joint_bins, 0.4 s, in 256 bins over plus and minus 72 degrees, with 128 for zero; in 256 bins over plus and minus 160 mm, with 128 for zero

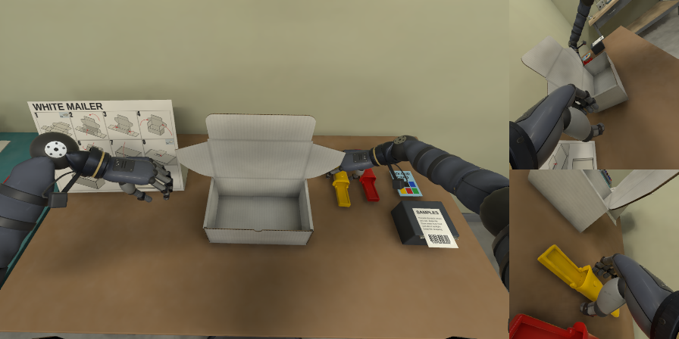R joints 59 40 -83 45 134 -56 -111, 611 -299 822, 22 8 -97, 8 99 10, 68, tips 15 5 124, 21 88 125, 4 88 125, -13 89 122, -28 90 109. L joints 14 48 -10 107 92 -83 -57, 437 249 974, 2 -16 -99, -16 97 -16, 30, tips 15 -24 125, 21 -69 125, 4 -69 125, -13 -70 122, -28 -72 109. Torso joints 778. Base. Head 0 52. Camera 126 0 1483, 62 0 -79, 0 -100 0

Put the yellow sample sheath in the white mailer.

128 129 128 128 128 128 128 180 128 128 128 128 128 128 128 128 128 128 128 128 128 128 128 128 128 128 128 128 128 128 79 128 128 128 128 128 128 128 128 128 128 128 128 128 128 128 128 128 128 128 128 128
